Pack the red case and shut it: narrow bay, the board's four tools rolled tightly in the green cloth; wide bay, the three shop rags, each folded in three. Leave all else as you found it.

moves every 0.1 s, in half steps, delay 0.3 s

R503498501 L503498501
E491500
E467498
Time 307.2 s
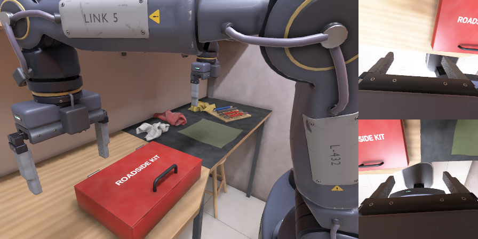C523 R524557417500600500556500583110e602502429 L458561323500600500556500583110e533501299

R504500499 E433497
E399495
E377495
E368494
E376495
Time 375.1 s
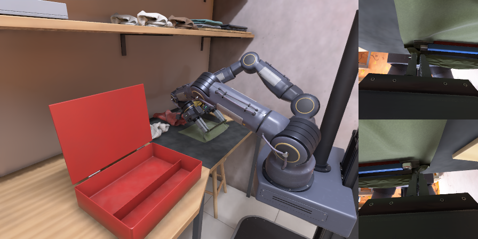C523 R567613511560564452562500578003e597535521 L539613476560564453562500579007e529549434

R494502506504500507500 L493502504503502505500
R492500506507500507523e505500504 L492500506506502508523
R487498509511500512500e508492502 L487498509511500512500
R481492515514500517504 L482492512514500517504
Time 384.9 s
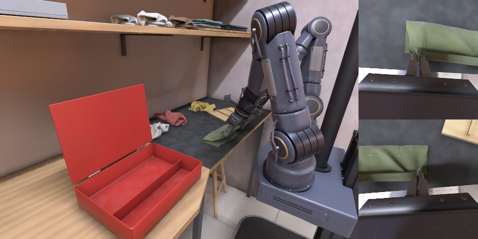C523 R586610496465590527562500579003e653496494 L558610461466590527562500578006e564497397

R465460526485500481500 L465460526485500478500
R458458531485500481500 L459458532485500481500
R451464538485500481500 L451464538485500481500
R445474544485498481500 L442474543485500481500
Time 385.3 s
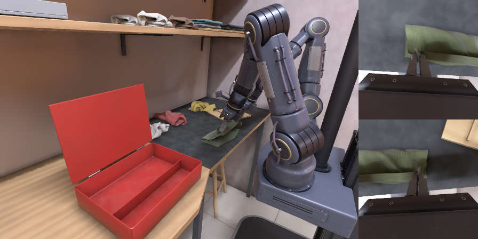C523 R582606500476595520562500578003e652496495 L553606465476595519562500578006e558499396

R440482547485498481500e430522542 L439484546486500483500
R439494548489500483500 L439494548487500485500
R441504549490500485500 L440504547488500486500
R440514547488500486500 L439514546488500486500
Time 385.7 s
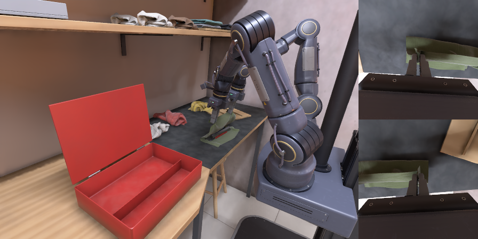C523 R571599508489599508562500578003e643498500 L543599473490599509562499579006e550504399

R444524545488500486500 L442524543489500488500
R445536544491500487500 L444536542489500488500
R452544540493500490500 L449544539491500489500
R457552533493502490500 L456552535492500491500
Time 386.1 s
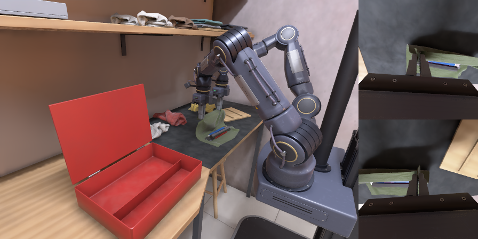C523 R558599518501600499562500579003e627505509 L530599483502600499562500579006e541513411

R462556530493500490500 L462556530493500490500
R470554523494500492500 L470556523494500492500
R478552517496500493500 L477552516496500493500
R488544511497500495500 L485542510495500496500
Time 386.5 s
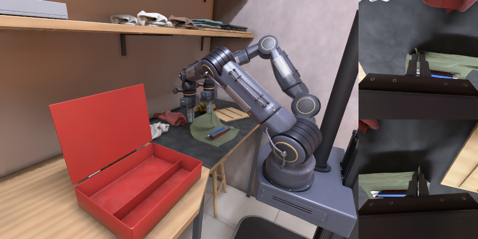C523 R548608527510599492562500578003e611517515 L519608492511599491562500579006e535528425

R491532508498500497500 L491532504
R494518506 L494520499
R497508507 L498510497
L499502496500500500500
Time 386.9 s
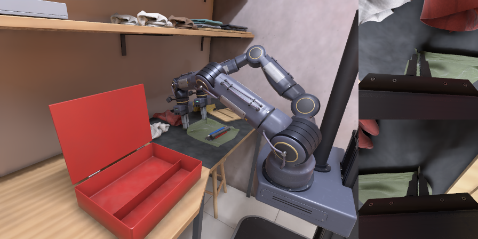C523 R543618531516598488562500578003e601527519 L514618496516598488562500579006e532541433

L501500497500500500505
hold
L499498496
hold
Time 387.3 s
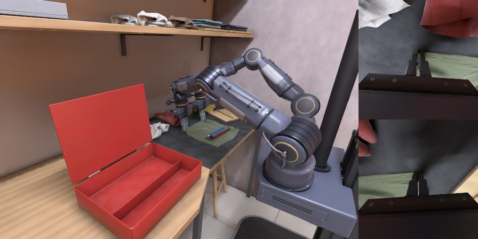C523 R541622532516598487562500578003e599530520 L513622497516598487562500578006e532543434

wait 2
R501500502 L494498502
R498502504 L487500506
L491502504
R501502502500500500511 L494504499500500500510
R505502504 L496500493500500500507
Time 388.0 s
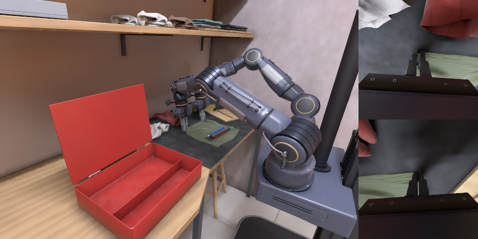C523 R541622532516598487562500578003e599530520 L513622497517598487562500578006e532543434

R507502507502500499524 L493500490498500501520
R509500511 L492500488499500503500
R512500511502500499532 L492500488499500503529
R509500506 L495500489500500500500
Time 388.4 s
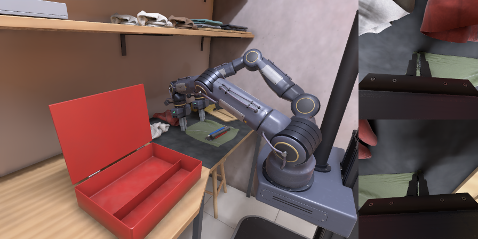C523 R541623533516598486562501578003e599531520 L511623498517598488562499578006e532545435

R508498504501500502504 L496498491
R511486502 L501486490501500502500e494492487
R512474499502500503500 L505472489502500503500
R511464495503500505500 L509464492503500505500
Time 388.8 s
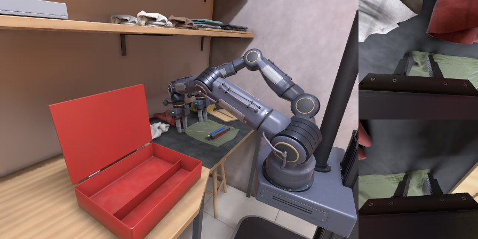C523 R542623535516598487562500578040e600531521 L510623496516598487562500578041e531544434

R510466493 L509466492
R507478496503500501500 L506478494501500502500
hold
R499498498
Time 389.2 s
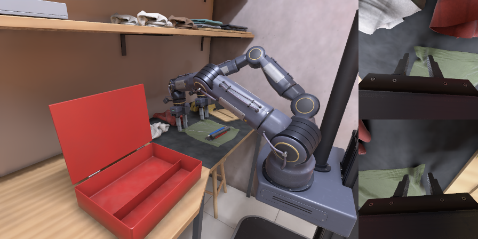C523 R544620535515598488562500578041e603527520 L510619494515598488562500578040e531540431

hold
R502496496501502502503 L502498496501500502500
R507490481504514502500 L508492483502500503500
R511484466507528503506 L515486468505500504500
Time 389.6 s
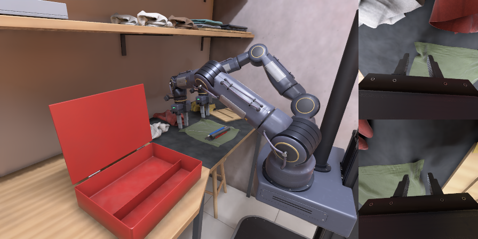C523 R545616535514598489562500578041e604525519 L511616494514598489562500578040e531538430

R514480457509536503500 L518484459506500506500
R514482457509536503500e523468480 L520484458504500507500
R514482457508538504500 L520484458504500507500
R515482458508536504504 L516486460506500506500
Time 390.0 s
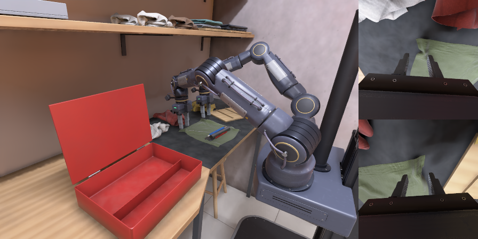C523 R546615531512599491570498572047e606521517 L512615491512599490562500578040e531533425

R514480457508538504500 L516486460506500506500
R514480457508538504500 L518484459504500507500
R514482459505536504500 L519484461504500507500
R514484459505536504504 L519484461504500507500
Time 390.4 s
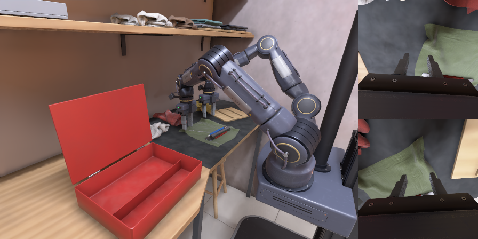C523 R548611523507600494586497550051e611514512 L516612482507600494562500578040e533524416

R512486461505536504500 L519484461504500507500
R510490462505536504500 L518484462504500507500
R510494462502538503500 L518486459505500504500
R510496462501538502500 L518486459505500504500
